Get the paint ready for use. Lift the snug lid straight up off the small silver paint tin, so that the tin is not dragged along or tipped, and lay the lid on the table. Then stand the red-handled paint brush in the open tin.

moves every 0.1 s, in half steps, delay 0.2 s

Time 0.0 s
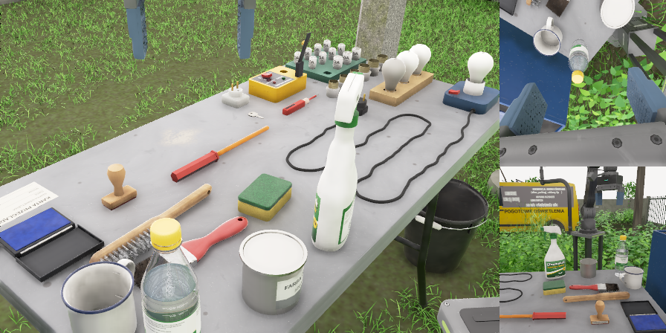C532 R482545381500600500600500508094

hold
R501504503498498499500
R502512505496496500500
R505524509489492499500
R508538515484486497500
R510550520478480496500
R513558524474478495500
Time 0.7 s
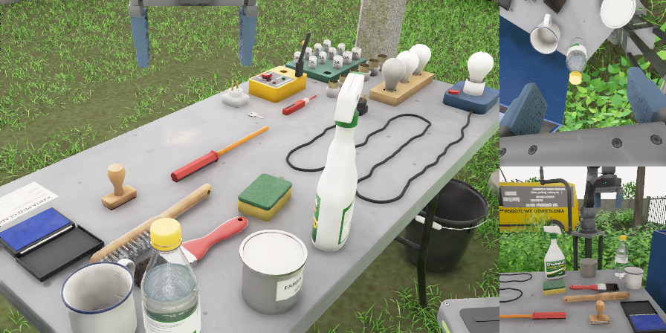C532 R483550383501600493599500514094

R515560525472478494500
R515560525473478492500
R515560525474476490500
R515560525474476490500
R517560525474476490500
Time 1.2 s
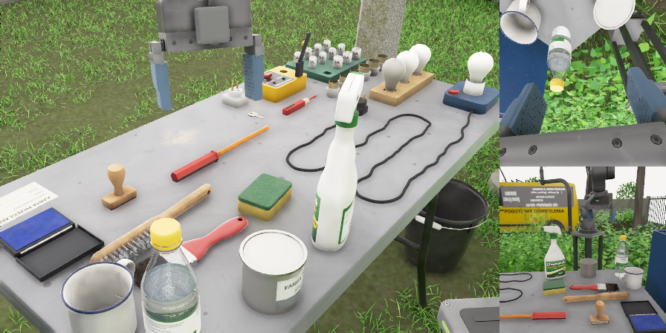C532 R487566389511595470594500535094

R516560527475478488500
R516558527475478486500
R517558525476476485500
R518558524476476485500
R518560519477478483500
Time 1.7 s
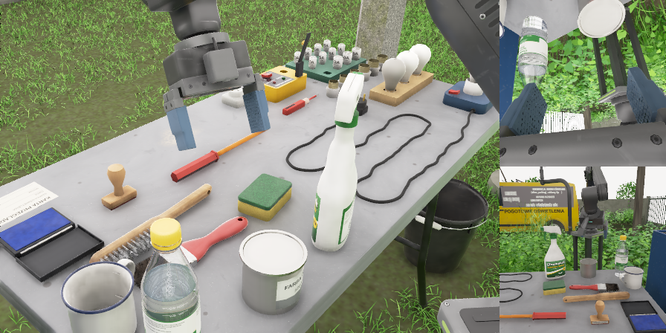C532 R491581396530583453584500554094

R519560516478478481500
R520560509480476482500
R519558502482478483500
R517554497483480483500
R513542495487484485500
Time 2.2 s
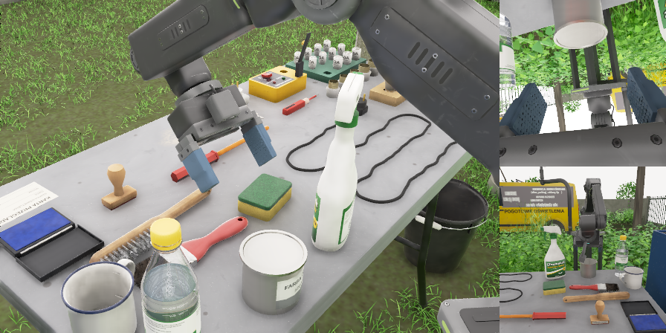C532 R496597399553566447571500570094

R509526495492490490500
R504514495495494496500
hold
R500502500
hold
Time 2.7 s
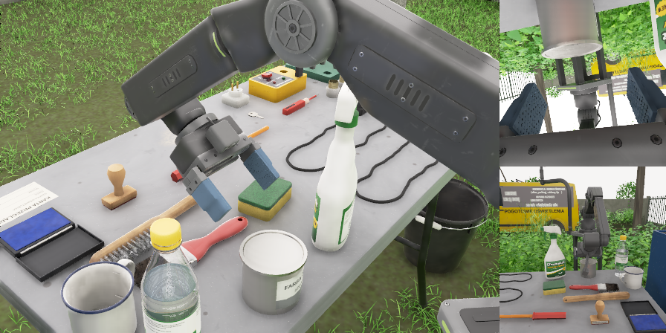C532 R498604398562557447565500576094

hold
R501504498499498497500
R500510496499496497500
R498524490495490496500
R497538483494484493500
R497550479492478488500
R496558476491474487500
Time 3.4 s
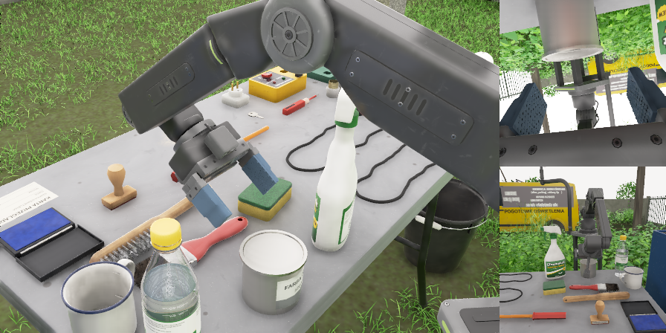C532 R498607397567555449561500580094

R502556477492476488500
R508548477495480491500
R516536479498488495500
R523524484
R524514487
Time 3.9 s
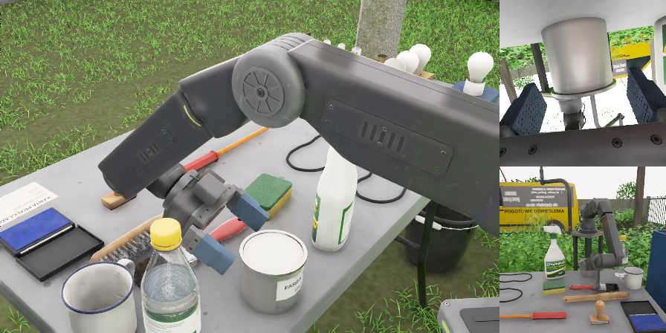C532 R499621391581544461544500590094

R519510491500500500500
R513506495
hold
hold
R500500500500500500460
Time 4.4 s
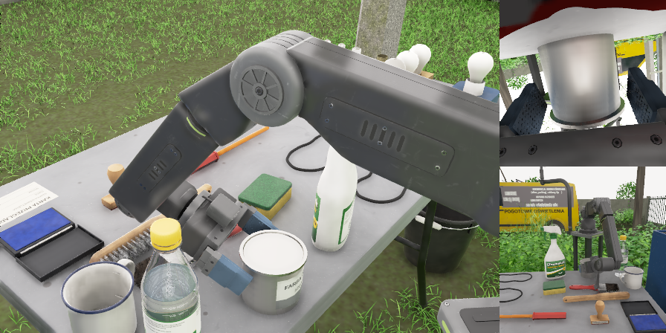C532 R504624388581544462543500590094

R500500500500500500460
R500500500500500500460
R500500500500500500460
R500500500500500500460
R500500500500500500490
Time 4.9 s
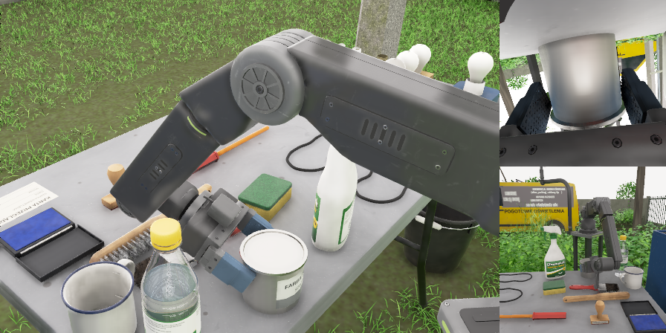C532 R504624388581544462543500590082

R500500500500500500490
R500500500501500503490
R500500500503500508500
R497498501505500513500
R497498501507500514500
R497498501507500514500
R497500501507500514512
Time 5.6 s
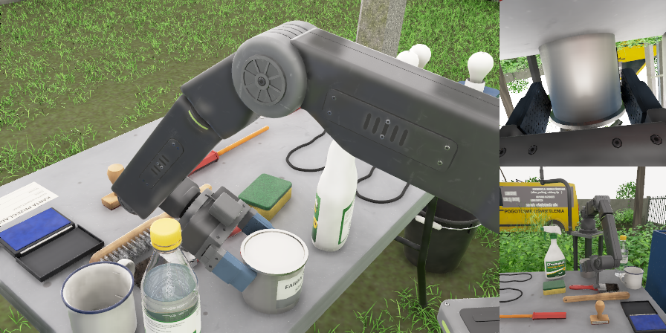C532 R504624388579549463543500590081

R500500500506500511500
R500498500
hold
hold
R500500500
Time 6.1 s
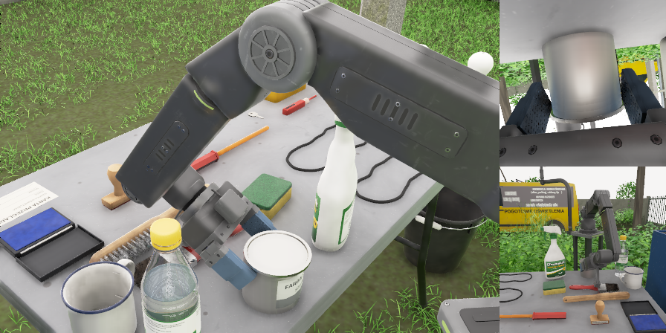C532 R503623388574558465543500590084

hold
hold
R500500500501500503500
R497500501505500509500
R495498502509500519500
R494498504512500526500
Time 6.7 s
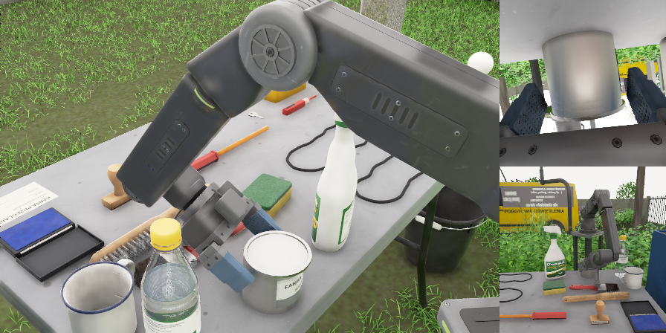C532 R503624389572560466543500590093

R493498506514500531500
R490498507515500534500
R490494507517500534500
R491494505517500534500
R494492504516500536500
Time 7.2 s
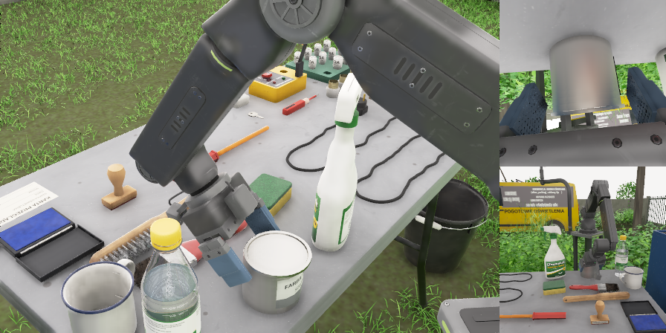C532 R501623390553581475543500590093

R495492502516500536500
R495490502517500534500
R497490503517500534500
R497488501517500534500
R497488501515500534500
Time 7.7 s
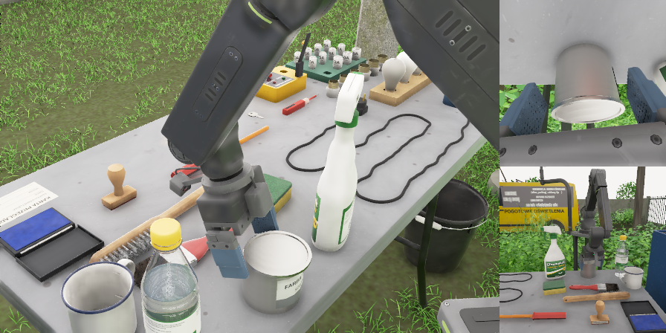C532 R500621391523597489543500590093

R500490500513500528500
R508492497510500522500
R518496491507500514500
R526498488
R528500487
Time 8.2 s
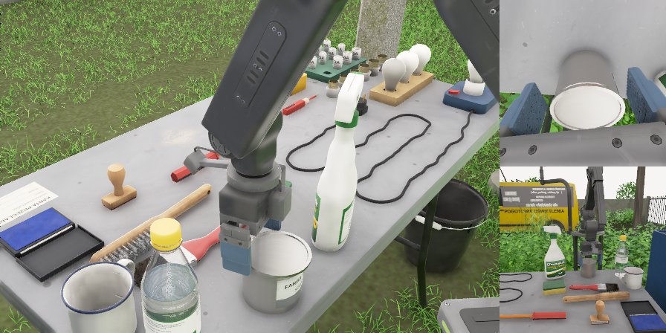C532 R501618390500600500543500590093

R525500489
R514500493
hold
hold
R500500500500500500460
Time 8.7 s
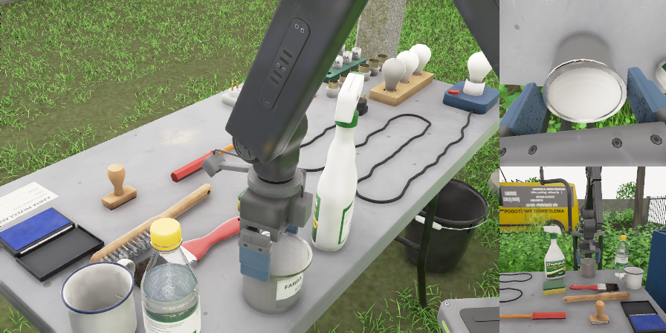C532 R506618387500600500543500590093

R500500500500500500460
R500500500500500500460
hold
R500500500500500500490
R500500500500500500490
R500500500500500500490
R500494500
R500486500
R500474500
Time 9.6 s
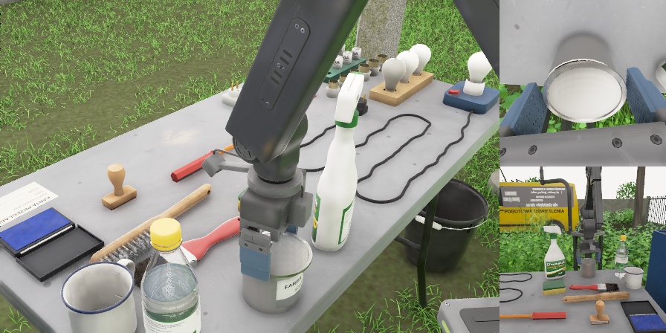C532 R506618387500600500543500590092

R500468500
R500472500
R500480500
R500490500
hold
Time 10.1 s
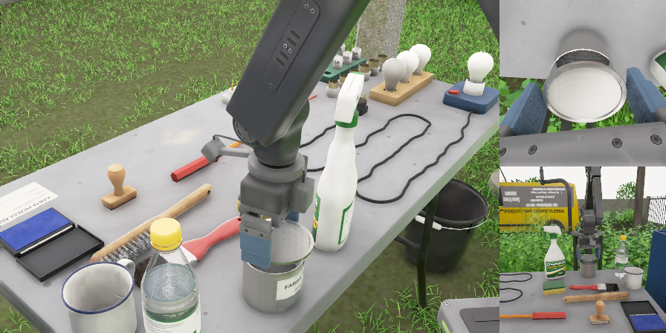C532 R506612387500600500543500590092

R500500500
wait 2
R499500511500502500500
R502500525500504500500
R501500549500508500500
R500500571500510500500
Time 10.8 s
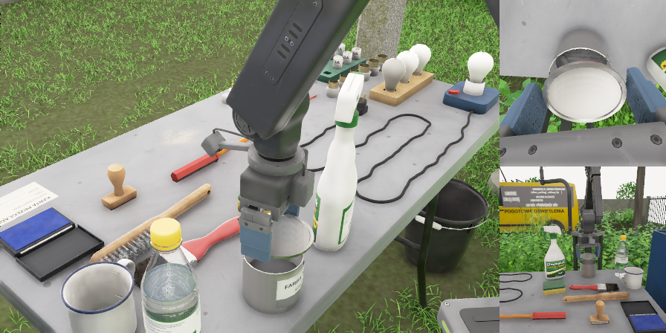C532 R506611390500600500544500590092

R501504589500514500500
R501516593500516500500
R502544576500518500500
R502572552500520500500
R501584527502518501500
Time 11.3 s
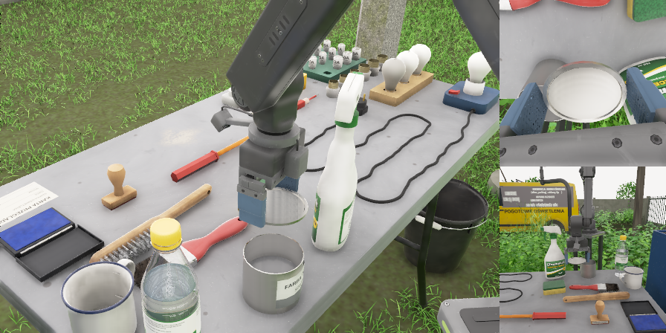C532 R506615411500600499555500583092

R500582509502514501500
R500564500500510500500
R498546499
R498530499
R500520500500500500510
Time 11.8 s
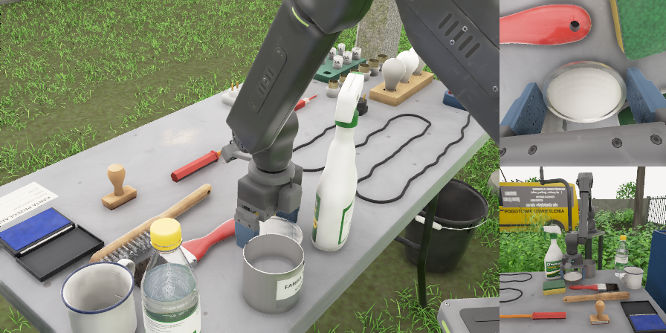C532 R506633414500600500565500576092

R500510500
hold
hold
hold
hold
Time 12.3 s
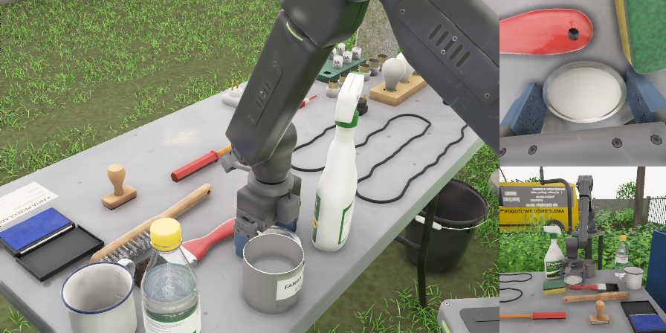C532 R506636414500600500565500576092

hold
hold
R500488500500502500466
R500476500501504498500
R497472501499514497500
R497474501497524497500
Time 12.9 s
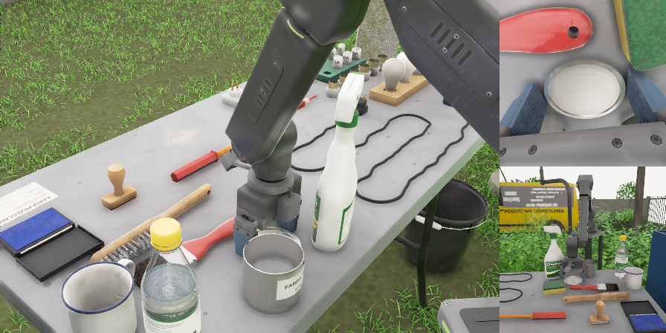C532 R506634414500600500566500575094

R497476501495532496500
R496478500495536496500
R494478499495538497500
R496478500493538497500
R496478500493538497500
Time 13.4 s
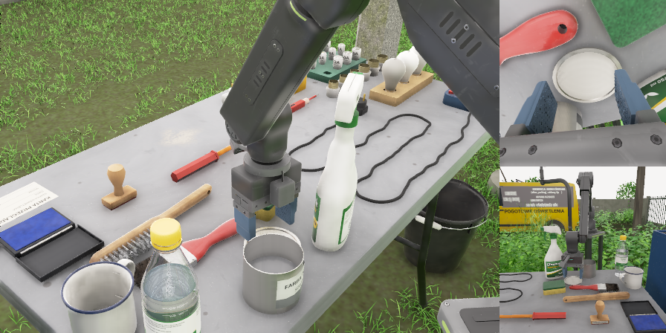C532 R505627414503600496584500554060

R495480502495538497500
R493482501495538497500
R490484502492536498500
R487488500492536498500
R484492501494538499500
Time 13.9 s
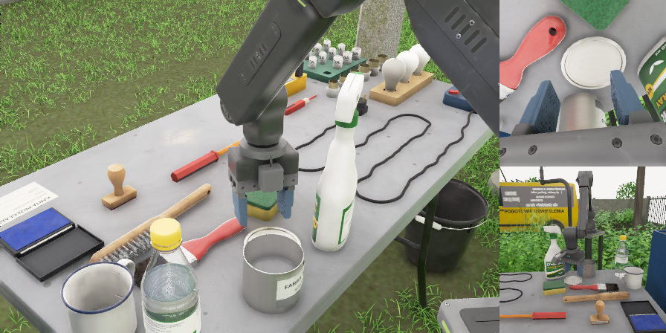C532 R504622414503599488598500522060

R481496502494538499500
R478498505493536501500
R478500505493536501500
R478500505493538501500
R478500505493538501500
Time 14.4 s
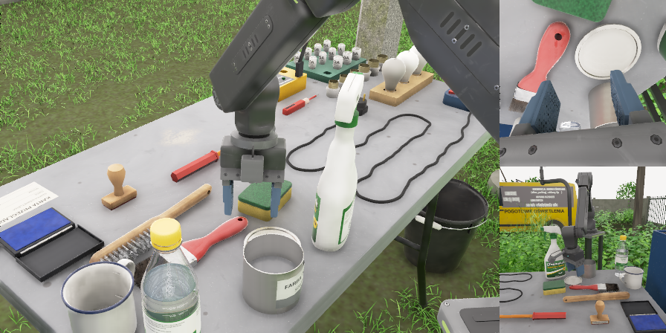C532 R498621415498598482599500488060

R477500507492538503500
R478500505492536503500
R478500505494536504500
R478504505494538504500
R480508506494538504500
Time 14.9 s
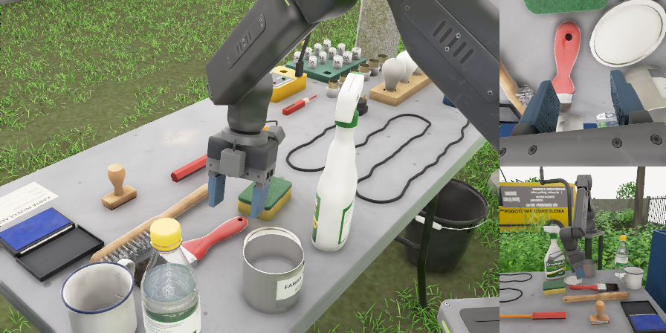C532 R492621417489597478589500455060

R480508506496534505500
R482508505496530505500
R488506503497522503500
R495506502499514502500
R497502501
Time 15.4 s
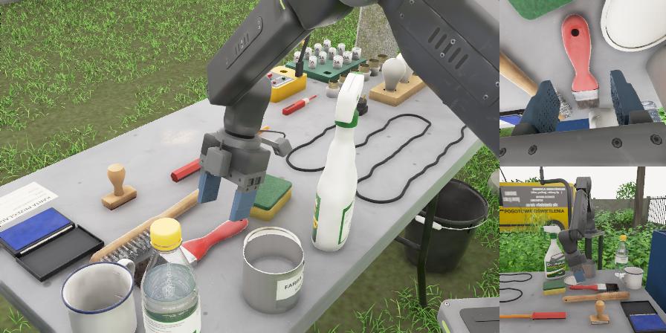C532 R488623418479595478572500431060

R500502500500502500500
R500500500
hold
R498500499500500500488
R497504497497498503500
R495512496495498506500
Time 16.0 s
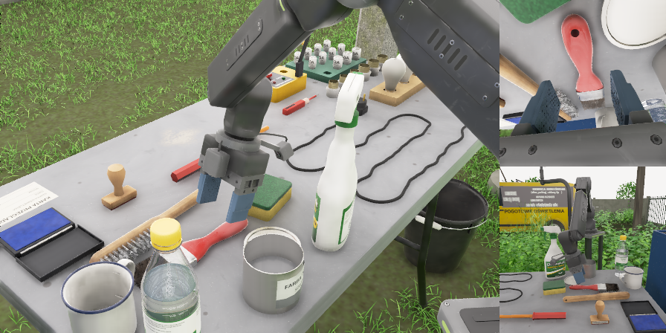C532 R487623418478595479570500429060

R496522494491496509500
R493530490489496510500
R495534491492498507500
R497532497
R500526500499500502500
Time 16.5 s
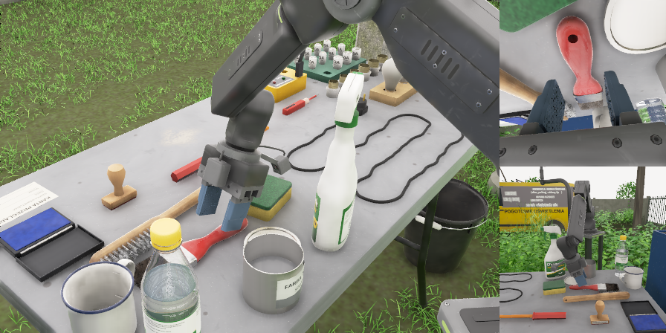C532 R486629416472592471572500431048

R500522500
R502512501
hold
R500500500
R500500500500500500460
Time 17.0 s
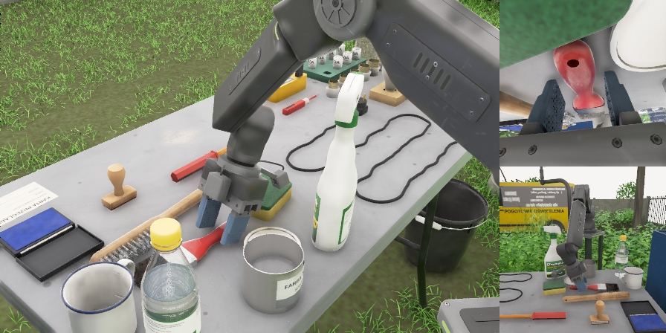C532 R486634416472591471572500431048

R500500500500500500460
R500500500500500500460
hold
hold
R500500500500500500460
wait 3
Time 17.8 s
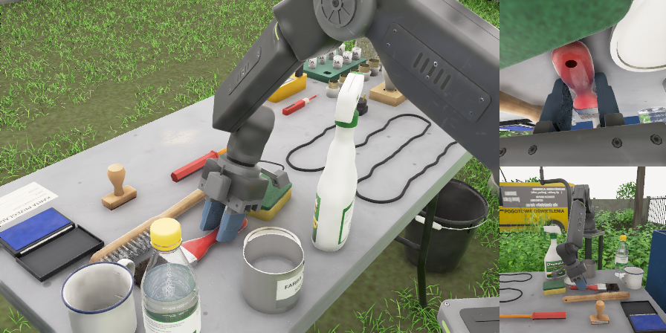C532 R486634416472591471572500431028

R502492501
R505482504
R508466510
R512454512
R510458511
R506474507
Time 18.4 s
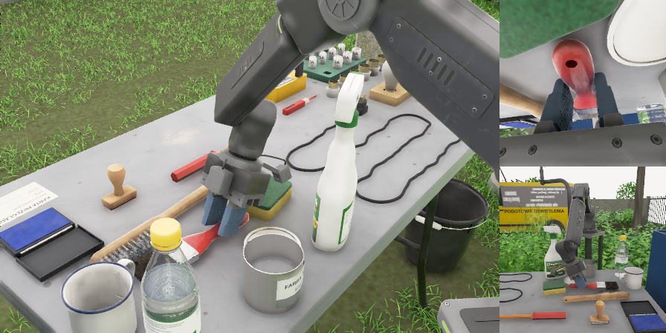C532 R487629417472591471572500431029

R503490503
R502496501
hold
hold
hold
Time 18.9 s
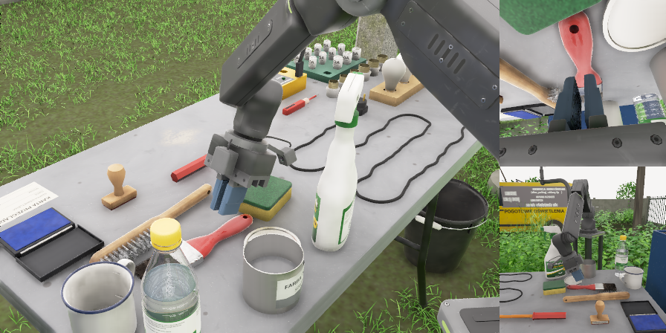C532 R489624419472591471572500431000

R500502500497500501540
R498506499496502505540
R498512499492502507540
R498516499491502509540
R498514499492502507500
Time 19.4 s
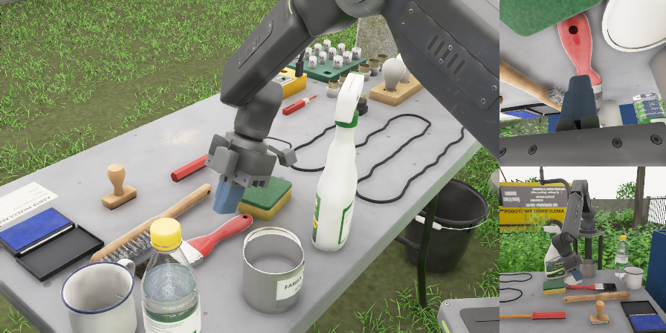C532 R488625418469590469572500430006

R499510497493502506500
hold
hold
hold
R500506500
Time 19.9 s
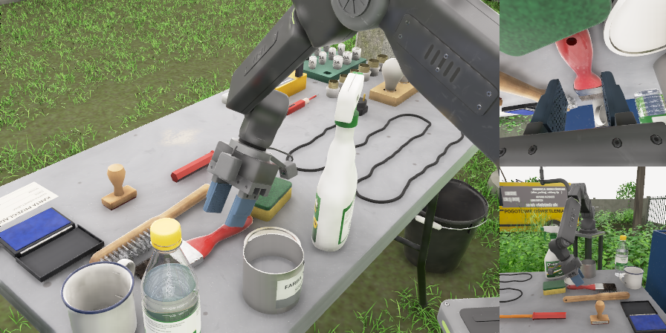C532 R488628418465587464571500429042

R500514500
R500520500
R499524502
R500522500
R500516500
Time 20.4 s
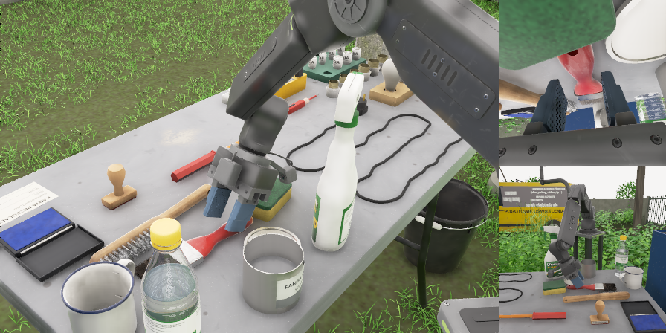C532 R488631418465587464571500429042

R500508500
R500504500
hold
R500500500500500500460
R500500500500500500460
R500500500500500500460
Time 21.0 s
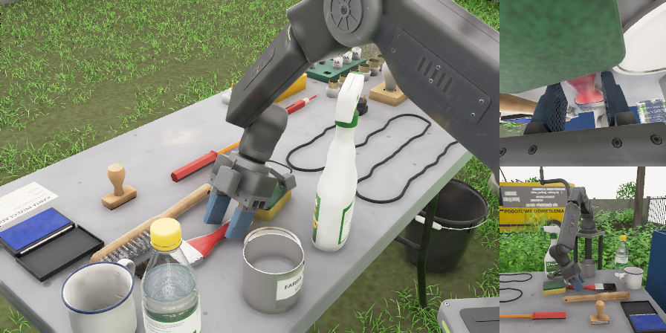C532 R488634418465587464571500429042

R500500500500500500460
hold
hold
R500496500
R500488500
R498472499
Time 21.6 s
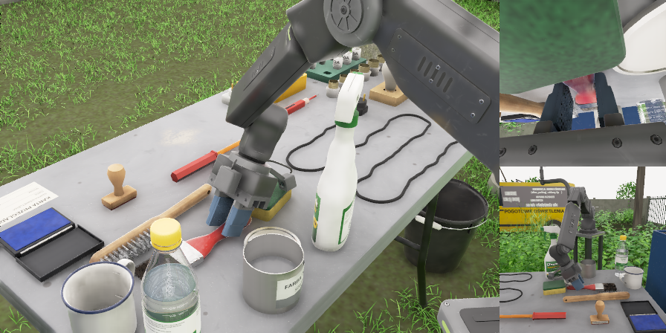C532 R488634418465587464571500429028

R498458499
R498456499
R498466499
R498480499
R500492500
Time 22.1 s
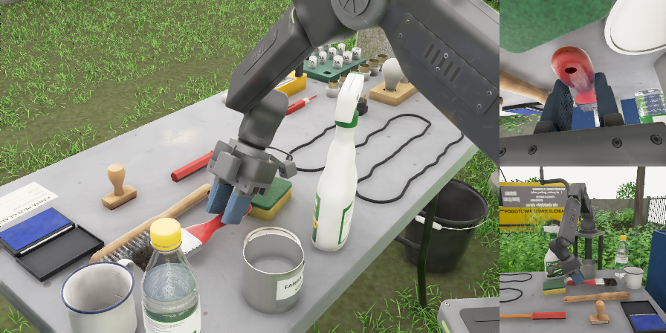C532 R488625418465587465571500429028

hold
hold
R503490497503500497500
R510476493507502494500
R519452487512504488500
R526434481517506482500
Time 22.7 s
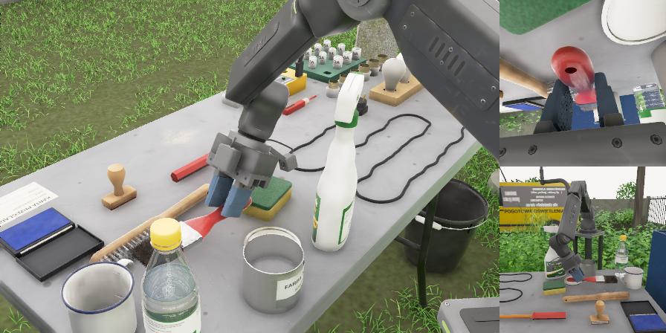C532 R488622418466588466571500429028

R530420479522508477500
R535416477523508473500
R536414475524508472500
R539416474522508471500
R538422476522510473500
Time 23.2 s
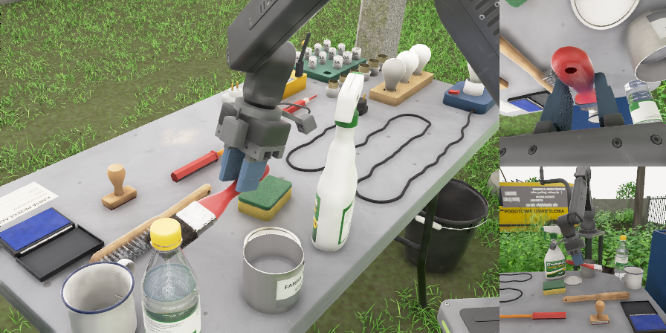C532 R496603412482597485566500425028

R538430476522510473500
R537442473522508471500
R537452473521508470500
R539462474521510470500
R539470474521510470500
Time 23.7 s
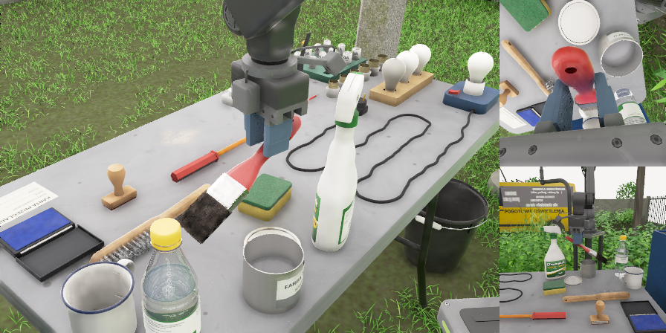C532 R506585406508600506560500420028

R539476474519508469500
R537478473519508469500
R536482475518508471500
R532486479516508474500
R523490484511506481500
